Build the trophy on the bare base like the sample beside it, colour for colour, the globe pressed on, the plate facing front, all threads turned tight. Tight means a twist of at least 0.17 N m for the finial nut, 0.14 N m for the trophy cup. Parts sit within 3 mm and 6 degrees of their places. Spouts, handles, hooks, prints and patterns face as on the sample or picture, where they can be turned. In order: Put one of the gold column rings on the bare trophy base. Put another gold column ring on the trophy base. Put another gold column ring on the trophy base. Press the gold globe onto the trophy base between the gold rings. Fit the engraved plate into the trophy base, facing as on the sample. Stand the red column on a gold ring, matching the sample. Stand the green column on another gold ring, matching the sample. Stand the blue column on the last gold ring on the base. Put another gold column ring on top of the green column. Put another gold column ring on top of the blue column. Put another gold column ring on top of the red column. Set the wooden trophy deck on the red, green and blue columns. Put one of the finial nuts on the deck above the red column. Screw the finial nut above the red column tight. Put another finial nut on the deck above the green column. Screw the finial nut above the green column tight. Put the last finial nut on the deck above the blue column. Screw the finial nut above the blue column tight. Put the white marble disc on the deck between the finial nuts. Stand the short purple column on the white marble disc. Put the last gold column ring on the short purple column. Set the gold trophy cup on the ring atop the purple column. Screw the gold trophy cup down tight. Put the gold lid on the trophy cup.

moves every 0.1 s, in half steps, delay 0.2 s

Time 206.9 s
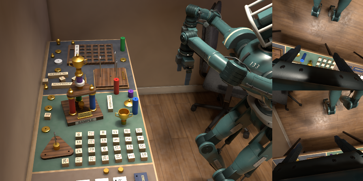C537 R584736669500600500520500402110e625715721 L567733585499600500520501402110e603680520

hold
R500506508500504500500 L502500492500496500500
R498516520501512498460 L505500483500488500500
R498528535501522498460 L509500467501480498500
R497540547501528498460 L513502454501472498500
R496546557501534498460 L514502444501466498500
R495548561499538498468 L515502442501464498500
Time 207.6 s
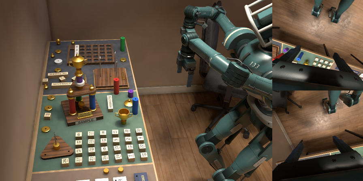C537 R583743677501600500503500400086e637706723 L569733578500600501537501407110e605680513

R495550563499538496500 L515502442501462498500
R495550563501538496500 L515500442501462498500
R495552561501538498500 L515500442501464496500e530492452
R495550561501538498500 L515502440499464496500
R495550561499536496500 L515502440501462498500
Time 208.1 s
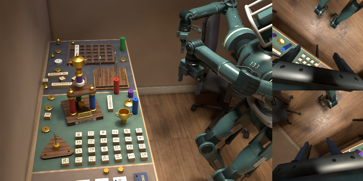C537 R582756692504600499471500404059e648696722 L573733563502600502564501423110e612679499

R493550560499538496500 L515502440501462498500
R489546553499538498500 L515502442501464498500
R484542548499538498500 L515502442501464498500
R478538540497536495500 L513502441502462499500
R472534532495536495500 L513502439502462499500e545502459
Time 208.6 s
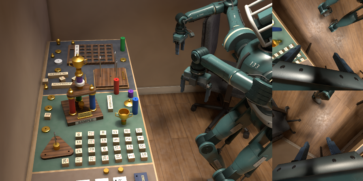C537 R579769708507600494437500422059e647696722 L578734546502600504588500452110e622680486

R466528524495536495500 L515502442501464498500
R462522516495536495500 L514500444501464498500
R455518510493538494500 L515500442502462499500
R449514502491538495500 L515502440502462501500
R445512497491536495500 L515502440502464501500
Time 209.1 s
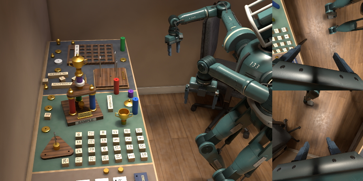C537 R570775713509599487416500445059e638705723 L581734532502600507598500482110e633682476

R445512497491534495500 L513500441500464500500
R445510497491536495500 L513502439501462498500
R445510497490536497500 L515502442502462501500
R443510496490536499500 L515502442502464501500e548514476
R443510496490536499500 L515500442502464501500
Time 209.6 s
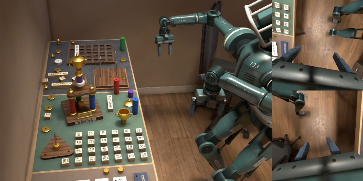C537 R555778712507596474403501476059e625719721 L585735516498600509599500517110e646687467

R442510498490536499500 L513500441502464501500
R440510498489536501500 L513502439502462501500
R440510498489536501500 L513502439502462501500
R440510498489536503500 L513502439500464500500
R440510498489536503500 L513502439499464502500
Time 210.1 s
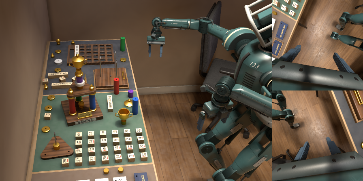C537 R540781712497593463400501509059e614728716 L589735500494599510587500549110e658693462

R442508500491536504500 L513502441501462502500
R443508502491536504500 L513502439501462502500
R446508506492536506500 L513500439500464500500
R450508507492536506500 L514500444500466500500
R452506509492538506500 L513502448501468502500
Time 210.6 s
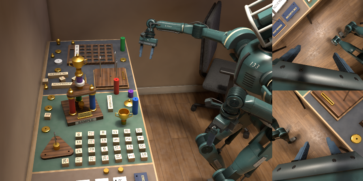C537 R523783712479588458410500544059e605733710 L593736482490599509563500578110e668700459

R455504510492538506500 L510502457501474502500
R459504513494538507500 L506500471500482500500
R462506516494538507500 L502500484498490499500
R463506519494536507500
R463502519494536507500
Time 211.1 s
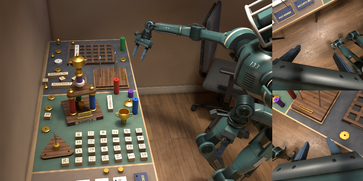C537 R513785715462584461429500570059e603735707 L595736474487599507549500587110e672705458

R463502519496538507500 L500500500500500500500
R465504519498538508500
R465502519498536508500
R465502519497536510500
R465504519497538510500
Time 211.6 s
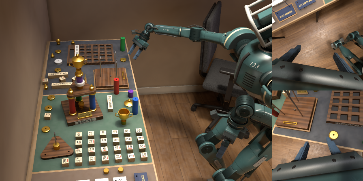C537 R503785720446580474456500590059e603736707 L595736474487599507548500588110e672705458

R467504522497538510500
R467502522498536508500
R467502520500536508500
R470502518500534508500
R474502518500530508500
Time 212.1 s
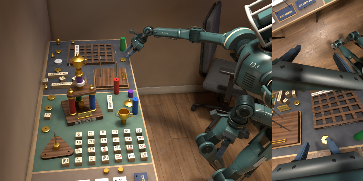C537 R494786726433574495492500600059e601737705 L595736474487599507548500588110e672705458

R477502516500526506500
R482506512501520504500
R490514507501512504500
R496516507501508502500
R499512504
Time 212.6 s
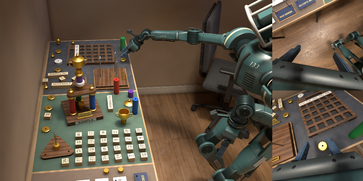C537 R489788729430571507510500599059e598739702 L595736474487599507548500588110e672705458

R498506499
hold
hold
R501502502
R504512509
R506524514
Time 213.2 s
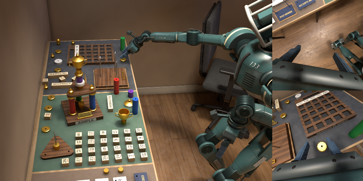C537 R489789729430571508512500599059e598739701 L595736474487599507548500588110e672705458

R505536512
R501540504
R499534498
R501522498
R501512502
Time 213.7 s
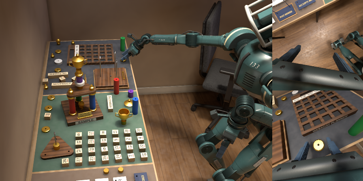C537 R490797732430571508512500599059e595742697 L595736474487599507548500588110e672705458

hold
R498500499
hold
R500500500500500500460
R500500500500500500460
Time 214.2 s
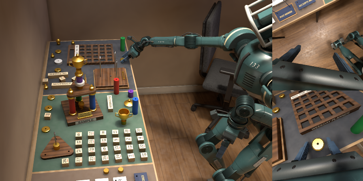C537 R490800732430571508512500599059e594743696 L595736474487599507548500588110e672705458

R500500500500500500460
R500500500500500500460
R500500500500500500490
R500500500500500500490
R500500500500500500490
hold
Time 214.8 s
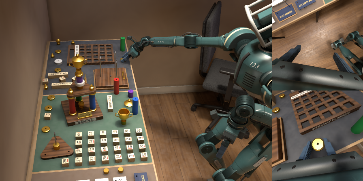C537 R490800732430571508512500599041e594743696 L595736474487599507548500588110e672705458

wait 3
R499478502
R499456498
R501438484500496500500
R500434463500488500500
R500434435500478500500
R500440413500472500500
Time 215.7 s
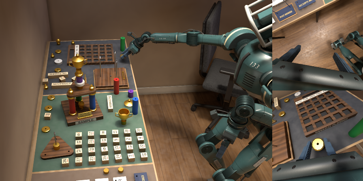C537 R489786726429571505506500600041e599739703 L595736474487599507548500588110e672705458

R501440401498468499500
R501440401498468499500
R499440400500466500500e496478505
R499442400500466500500
R499440400498466499500
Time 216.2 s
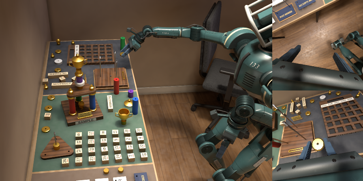C537 R490772702431571486480499598041e602734707 L595736474487599507548500588110e672705458

R499440400498466499500
R498440404500466500500
R499446408500468500500
R499454423500472500500
R499464437500476500500
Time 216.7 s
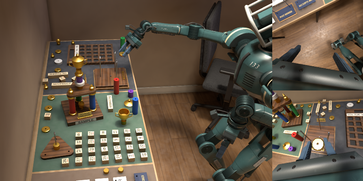C537 R490755675440571464449500586041e597731703 L595736474487599507548500588110e672705458

R500480456498482499500
R500496471498488499500
R500502485
R500504494500498500500
hold
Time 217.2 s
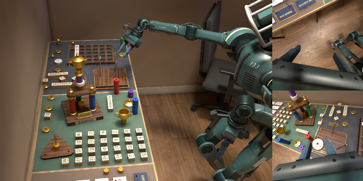C537 R490752666444571457439500579041e592730700 L595736474487599507548500588110e672705458

hold
hold
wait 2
R493502496
R486504492
R479504486
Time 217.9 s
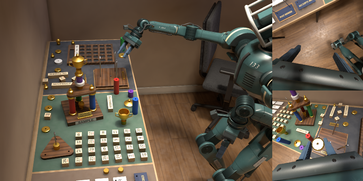C537 R489752665445571456438500579041e592730699 L595736474487599507548500588110e672705458

R477504487
R477504485
R479504488
R484504491
R490506493
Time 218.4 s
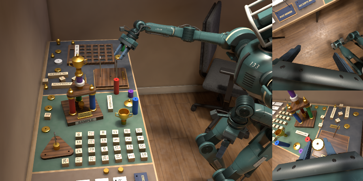C537 R484753662445571456438500579041e587730693 L595736474487599507548500588110e672705458

R494508498
R498510499
R500512500
R500512500
R500514500
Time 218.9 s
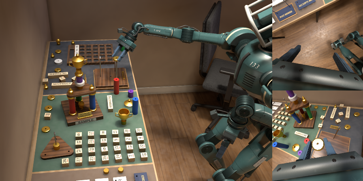C537 R482756661445571456439500579041e586730691 L595736474487599507548500588110e672705458

R500518500
R500520500
R500518500
R500512500
hold
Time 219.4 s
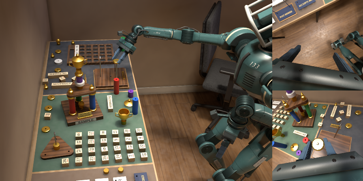C537 R482760661445571456438500579041e586732691 L595736474487599507548500588110e672705458

hold
hold
R500508500
R500526500
R500546500
R500558500
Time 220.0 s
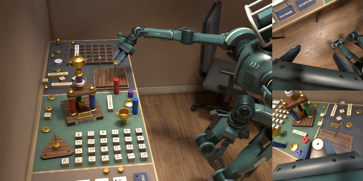C537 R482763661445571457439500579041e587733691 L595736474487599507548500588110e672705458

R501566498
R500568500
R500568500
R500568500
R500560500
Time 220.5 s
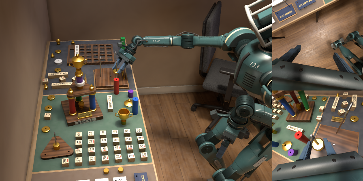C537 R482782661445571456439500579041e587740689 L595736474487599507548500588110e672705458

R500552500
R500538500
R500524500
R500514500
hold
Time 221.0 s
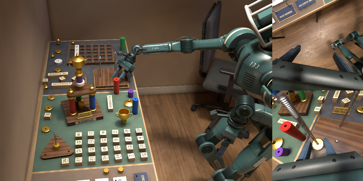C537 R482793661444571457439500579041e587745685 L595736474487599507548500588110e672705458

hold
hold
R500502500500498500513
hold
R500502500500500500500
hold
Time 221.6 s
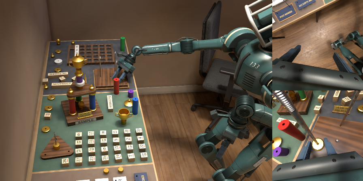C537 R482793661444571456438500579051e587745684 L595736474487599507548500588110e672705458

R506494502
R514480508
R524462517
R534452520501502498500
R549454512503506497500
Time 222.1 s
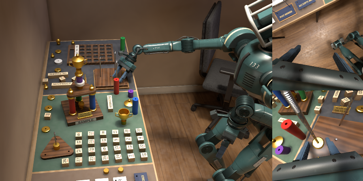C537 R485789663444571457438500579054e590744690 L595736474487599507548500588110e672705458

R568462494504512493500
R585472480505516489500
R593476474508518488500
R593476473508518488500
R594476471506518487500
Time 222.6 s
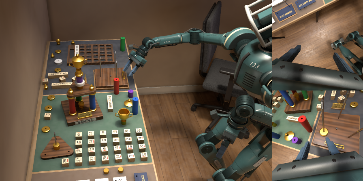C537 R503779661445577467448499585054e603737707 L595736474487599507548500588110e672705458

R596476471506518485500
R595476473506518485500
R589478473506518487500
R580478475504518487500
R564482479503514488500
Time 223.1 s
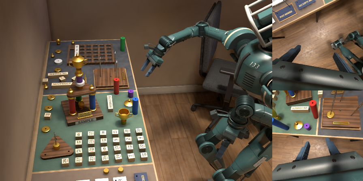C537 R531773653451585482464499593054e612730714 L595736474487599507548500588110e672705458

R546488486502508492500
R525492493501504496500
R509496496
hold
hold
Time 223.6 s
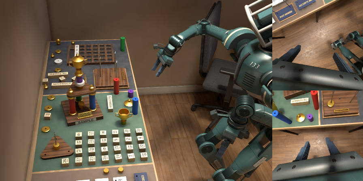C537 R539771651454587486470499595054e613728715 L595736474487599507548500588110e672705458

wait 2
B501498500
B503496500
B506493499
B508489499
B511486499
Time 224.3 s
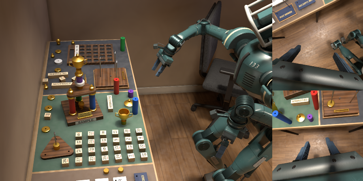C537 R538771652454588486470500595054e612728717 L594736475487599507548500588110e671705459

B513483499
B515480498
B517478498
B519475498
B520473498
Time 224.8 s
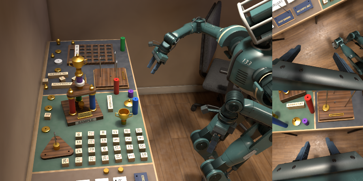C537 R530771659454588486470500596054e603728725 L585736483487599507549500587110e661705467

B522470498
B524468498
B526466498
B527465497
B528463497
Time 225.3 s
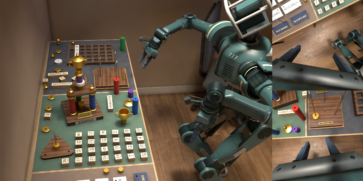C537 R515771675454588486471500596054e589728739 L568736498487599507549500587110e645705481

B528463497
B529461497
B530460497
B530460497
B530460497
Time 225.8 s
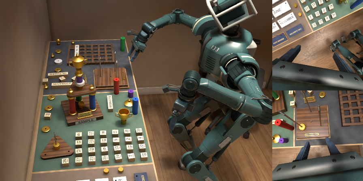C537 R498771692454588487472500596054e572728757 L550736514487599507550500586110e625705498

B530460497
B530461497
B530460497
B529461497
B528463497
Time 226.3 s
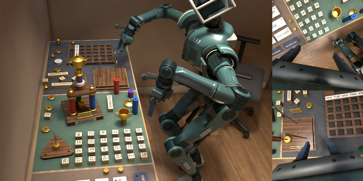C537 R479771712453588487473500596054e554728776 L529736533487599507551500586110e603705516

B527464497
B526466498
B526466498
B524469498
B522471497
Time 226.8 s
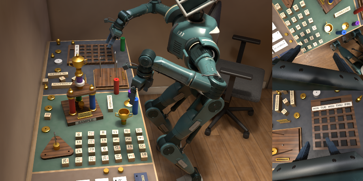C537 R462771730453588488474500597054e537728793 L510736551487599507552500585110e585705533

B520474498
B518476498
B516478498
B514481498
B512484499
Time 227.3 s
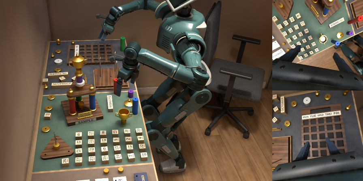C537 R450771744453588488475500597054e526728805 L496736565488599508553500585110e571705545

B510487499
B508490499
B505493500
hold
hold
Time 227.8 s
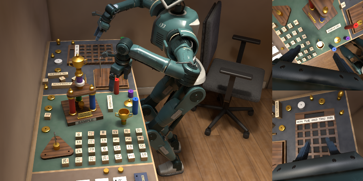C537 R443771751453588488475500597054e521728811 L489736571488599508553500585110e565705551

hold
hold
hold
R485504485499496502500
R469508468499490504504
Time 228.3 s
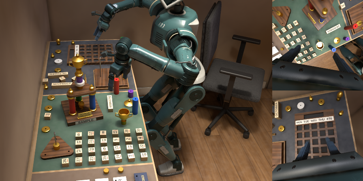C537 R443771751453588488475500597054e520728811 L489736572488599508553500585110e565705551

R450514448498484506500
R438518434497478510500
R432520424495476509500
R429520421495476509500
R427520421495474511500
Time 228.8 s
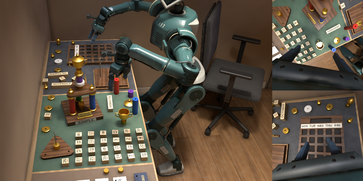C537 R432774739451585480463500593058e508737802 L489736572487599508553500585110e565705551

R427520421495474511500
R429520421495474511500
R427520421493474509500
R427520421493476509500
R427518421493476510500
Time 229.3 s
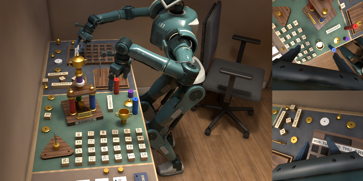C537 R412780718451579465442500581058e494745784 L489736572487599508553500585110e565705551

R432518424493476509500
R435518429493476509500
R441516437494480507500
R451516446494484507500
R465518463495488505500
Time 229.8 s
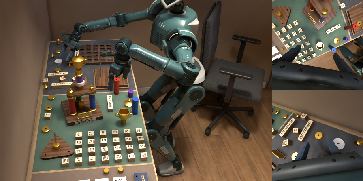C537 R394785698455573449425500566058e483746761 L489736572487599508553500585110e565705551

R479522477497492503500
R488516490
R495508496
hold
hold
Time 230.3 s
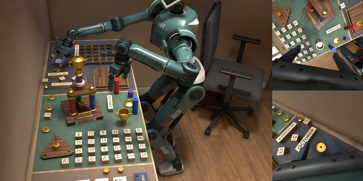C537 R387789691457571444420500560058e480745749 L489736572487599508553500585110e565705551

hold
R499516504
R500532508
R499540510
R498540508
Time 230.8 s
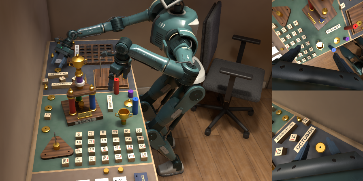C537 R387794692457571444420500560058e480746748 L489736572488599508553500585110e565705551

R499532504
R499524502
R499512502
hold
hold
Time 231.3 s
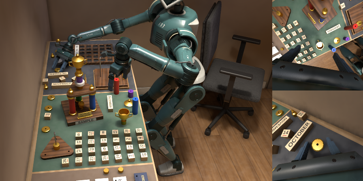C537 R387800692457571444420500560058e481748745 L489736572487599508553500585110e565705551

R500500500500500500460
R500500500500500500460
R500500500500500500460
R500500500500500500460
R500500500500500500490
R500500500500500500490
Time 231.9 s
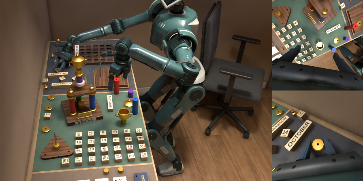C537 R387800692457571444420500560041e481748745 L489736572487599508553500585110e565705551

R500500500500500500490
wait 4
R500480500
R502460499
R513442498500496500500
R531440494500492500500
R557444489498488499500
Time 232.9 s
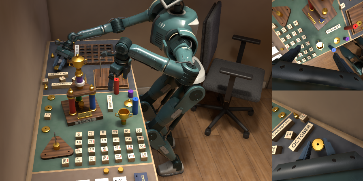C537 R388793692458571443420500560041e481747750 L489736572488599508553500585110e565705551

R582454484499484498500
R593456481501480498500
R595450479500476500500
R595446481498472499500
R594440485499470498500
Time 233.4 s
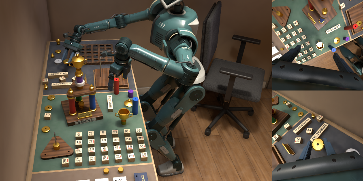C537 R408779688466571438412499547041e486747768 L489736572488599508553500585110e565705551

R591436487501466498500
R587434487500464500500
R587434487498462499500
R589436488498462499500
R589442488498464499500
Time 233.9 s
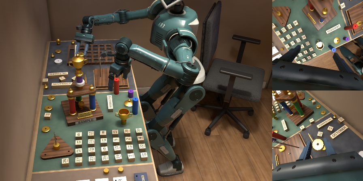C537 R432763685486571431402500519041e488743777 L489736572488599508553500585110e565705551

R584452489501466498500
R574462490501470498500
R560472492498476499500
R543486496498484499500
R528500498500490500500
